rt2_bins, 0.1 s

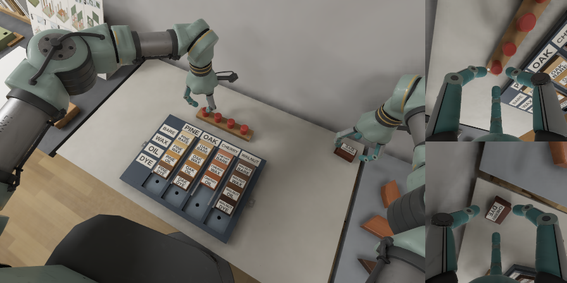R 640 -413 53, 0 -1 -100, -95 31 0, 67, tips 0 -41 146, 36 21 147, -36 21 147. L 620 72 78, 0 0 -100, -64 -77 0, 39, tips 0 28 146, 24 -13 146, -23 -13 146. Base. Camera 212 -118 655, 43 17 -88, 34 -94 -2

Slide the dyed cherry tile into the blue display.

0 128 128 122 128 128 128 135 128 128 128 128 128 128 128 128 128 128 128 128 128 128 128 184 128 128 128 128 128 128 128 128 128 128 128 128
